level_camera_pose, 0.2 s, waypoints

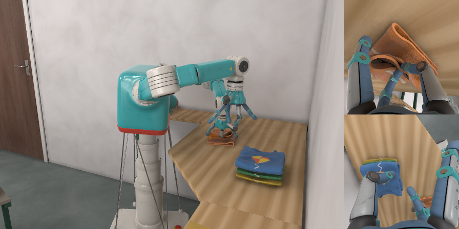R 229 327 1021, -1 100 0, -27 0 96, 35, tips 0 -24 123, 94 0 111, 0 24 123, -95 0 110. L 264 522 1401, 8 92 39, -19 40 -90, 0, tips 0 8 121, 76 0 122, 0 -5 119, -75 0 121. Base. Camera 564, 0 28 96, 100 0 0
R557582505499600500473500596035t500500500i500500500m500500500r500500500 L566631600508592539481540410000t500500500i500500500m500500500r500500500 B500500500

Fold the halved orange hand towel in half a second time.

Ri503500496m500499501r499500499 L566631599508593537481538409000t500481486m500524480r499500500 B500500501
